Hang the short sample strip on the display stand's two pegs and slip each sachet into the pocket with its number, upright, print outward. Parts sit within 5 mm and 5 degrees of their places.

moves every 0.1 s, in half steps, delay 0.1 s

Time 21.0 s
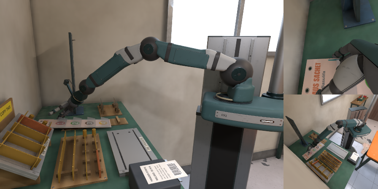C514 R391588472425552459492554584072t515488623i516605624m506544574e508503448

R502500480
R502500480500498500500
R503496483500498500500
R505486496504494500500
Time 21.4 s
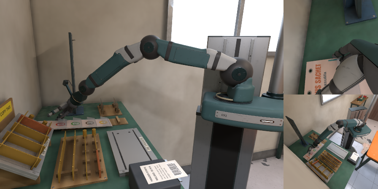C514 R391588468426552458490554583072t515488623i516605624m506544574e508501447

R508476507511492502500
R520478514516488505500
R536488514521486508500
R549496515525484512500
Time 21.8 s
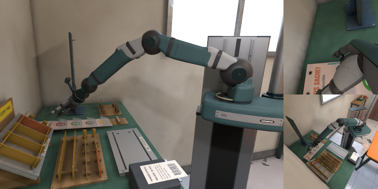C514 R394584469427554457483546587072t515488623i516605624m506544574e509496447

R557502513530484513500
R560506512530484513500
R561508510531484511500
R559508509531486511500
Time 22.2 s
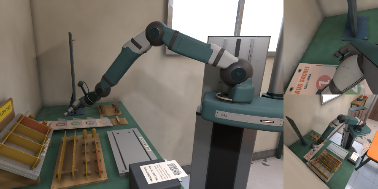C514 R405585472427556459470528591072t515488623i516605624m506544574e513488449

R557506510531486511500
R549506508527490509500
R536504505522492506500
R520502502512496503500
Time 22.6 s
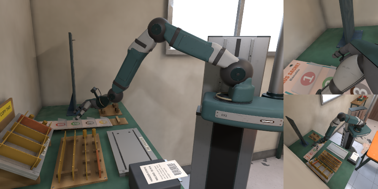C514 R418586475427559466460502591072t515488623i516605624m506544574e516484451

hold
hold
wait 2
R497516498
R494530494499500502500
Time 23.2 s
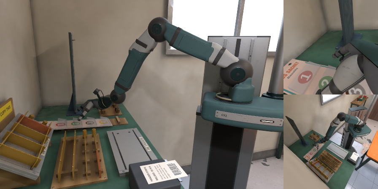C514 R419586475427560467459499591072t515488623i516605624m506544574e516483451

R494532494
R497530498
R498526499
R500522500
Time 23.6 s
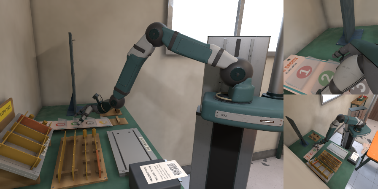C514 R418593474426559467458499591072t515488623i516605624m506544574e514489452

R500512500
hold
hold
Rt500510501i500495501
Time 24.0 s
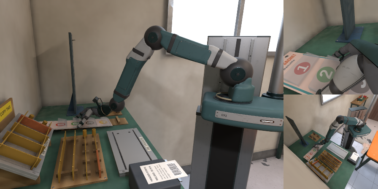C514 R418596474426559467458499591072t515488623i516605624m506544574e513491452

Ri500489501
Ri500492501
Rt500502501i500498501
R500500500t500507502i500494502m500500499
Rt500512502i500488502m500500497
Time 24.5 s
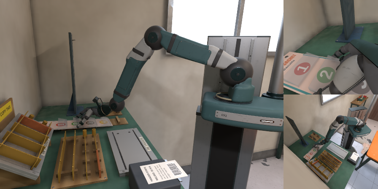C514 R418596474426559467458499591062t515495624i516600625m506544574e513491452

Rt500516502i500485502
Rm500500497
Ri500486502m500500497
Rm500500497
Rm500500497
hold
Rm500500497
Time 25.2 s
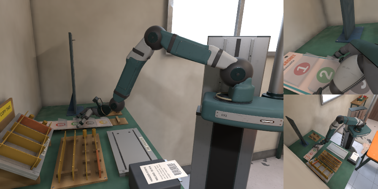C514 R418596474426559467458499591060t515496625i515598625m506544568e513491452

R500498500
R500488500m500500497
R500474500
R500458500
R502448501501502503500m500501498
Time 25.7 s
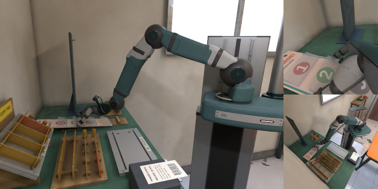C514 R418594474426559467458499591060t515496624i515598625m506544565e513489452

R501438505498504508500
R504436509494506515500
R505440512493508519500
R508450514493508524500
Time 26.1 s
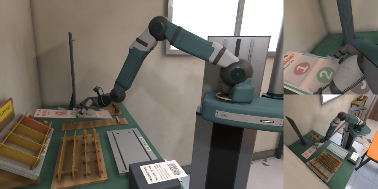C514 R418582475423555467460499592061t515496624i515598625m506545563e517481451

R508458514492508525500
R507464516491508527500
R506466517491508527500
R506466517491508527500
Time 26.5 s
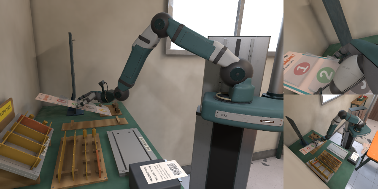C514 R420571478413540470466498594061t515496624i515598625m506545563e519479452

R506466517491506527500
R506466517491506527500
R506466517491504527500
R506466517490504529500
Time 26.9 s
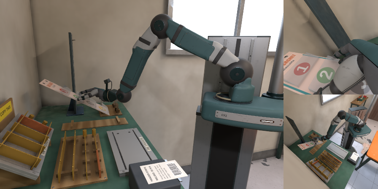C514 R421562482405517473472498596061t515496624i515598625m506545563e519480454

R506466517490504529500
R505466519493502528500
R505464519493502528500
R505464519490500529500
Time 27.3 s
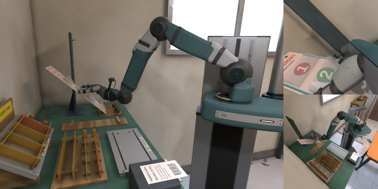C514 R422555486403498474474499597061t515496624i515598625m506545563e518482456

R506466517490500529500
R505466519493500528500
R505464519493498528500
R505464519493498528500
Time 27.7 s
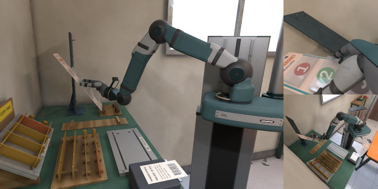C514 R423546490406474476475499597061t515496624i515598625m506545563e517485457

R505464519493496528500
R502464520493496528500
R503466518494496526500
R504470516495496525500
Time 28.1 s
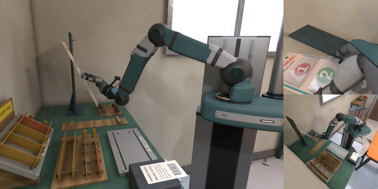C514 R424537494414454476473499596061t515496624i515598625m506545563e517489459

R503474515497496521500
R502478513497496517500
R501484510497498512500
R500486507499498509500
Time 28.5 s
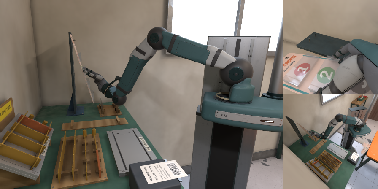C514 R425532497422442475471498596061t515496624i515598625m506545563e516492461

hold
R502498501499500502500
R502500501
hold
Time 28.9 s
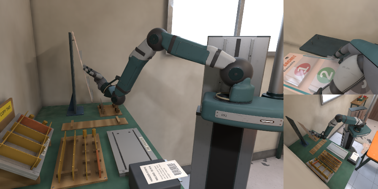C514 R425530498426438474470497595061t515496624i515598625m506545563e516493461

hold
hold
B496500500
B486500500
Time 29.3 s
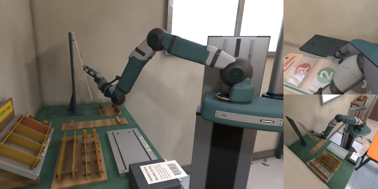C514 R425530498426438474470497595061t515496624i515598625m506545563e516493461

B470500501
B456500501
B447500502
B443500502
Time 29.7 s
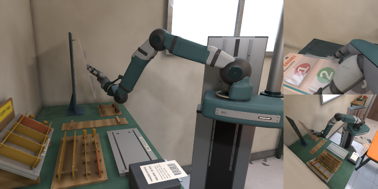C514 R429530507426438474469497595061t515496624i515598625m506545563e520493471

B444500503
B450500503
B461500502
B475500501
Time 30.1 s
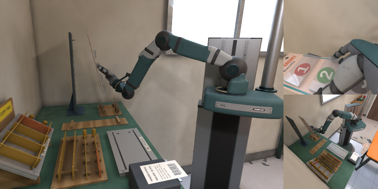C514 R436530528426438473468497595061t515496624i515598625m506545563e527493492

hold
hold
hold
hold
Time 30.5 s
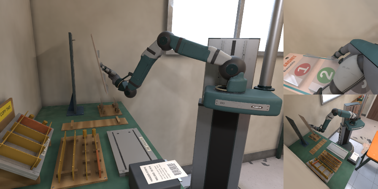C514 R438530533426438473468497595061t515496624i515598625m506545563e530493498

hold
hold
R480502507
R460506516
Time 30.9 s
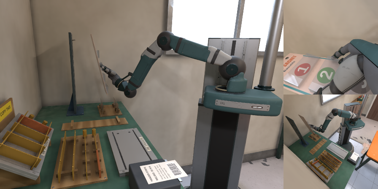C514 R438530533426438473468497595061t515496624i515598625m506545563e530493498

R442512524
R434514526501500498500
R434512526
R442510524
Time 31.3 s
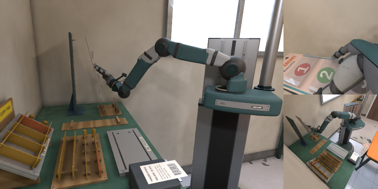C514 R427532537427438473468496595061t515496624i515598625m506545563e527502499

R456508520
R469506517
R484504512
hold
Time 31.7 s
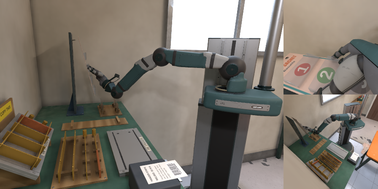C514 R417533541427438473468496595061t515496624i515598625m506545563e525514500

hold
hold
Rt502515501
hold
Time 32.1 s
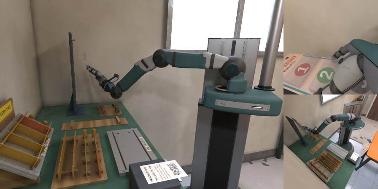C514 R416534542426438473468497595061t515496624i515598625m506545563e525515500

R496498500501500498500
R489500498
R484500495500500496500
R482500494
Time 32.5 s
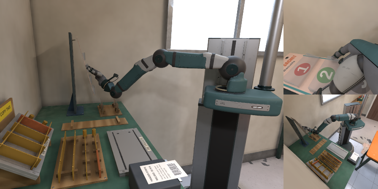C514 R415534542426439473468496595060t516496624i515598625m506545563e525515500

R484498495501500498500
R484502495501500498500
R489502496
R495500497
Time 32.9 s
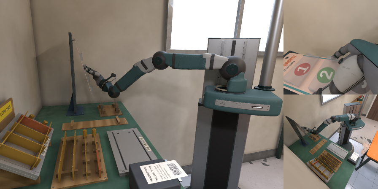C514 R411534541425441472468497595060t516496624i515598625m506545563e524518499

hold
Rt500514502
hold
R494500499501500498500
